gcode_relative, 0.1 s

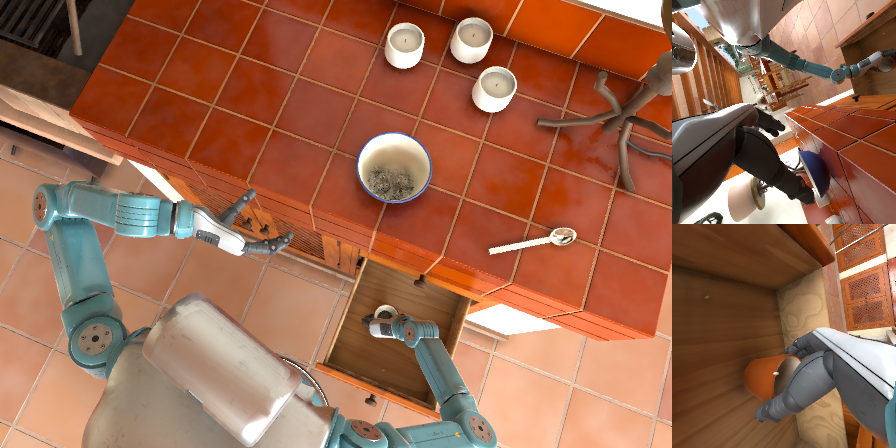R 456 -238 385, 42 0 -91, -45 87 -21, 69, tips 15 -2 125, 21 83 125, 4 83 125. L 489 61 975, 78 -45 -42, 50 87 0, 95, tips 15 8 124, 21 -102 126, 5 -102 126. Camera 305 -156 1857, 24 10 -97, 37 -93 -1

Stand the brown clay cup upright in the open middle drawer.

T1 G91 G1 X-0.6 Y-0.6 Z-3.9 A0.0 B0.0 C0.0 S54.2
T2 G91 G1 X0.0 Y0.0 Z0.0 A0.0 B0.0 C0.0 S95.2
